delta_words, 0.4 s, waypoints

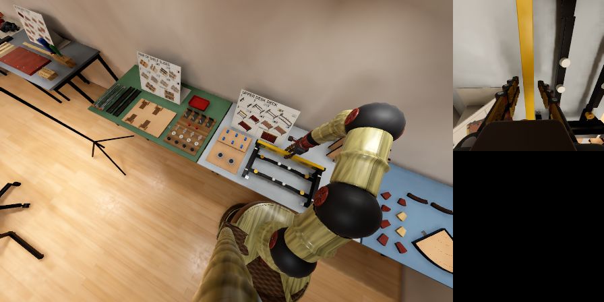R 422 967 402, -15 99 8, -45 1 -89, 45. Base. Camera 1053, 0 92 40, 100 0 0

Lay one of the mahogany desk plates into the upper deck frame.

R right 14 up 54 away 4 ccw 9 tipright 1 B500500500
